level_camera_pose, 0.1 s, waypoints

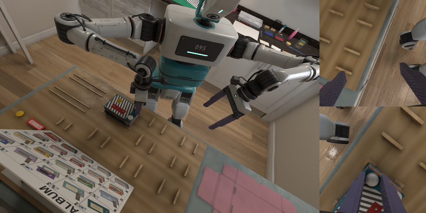R 34 611 431, 1 100 0, 0 0 -100, 31. L 353 521 382, -34 94 -1, -3 -1 100, 109. Camera 684, 18 78 59, 97 -23 0
R509653358501600500500500400031 L588630345466594499497499600109

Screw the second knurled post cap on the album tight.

R509653358500600500579500438031
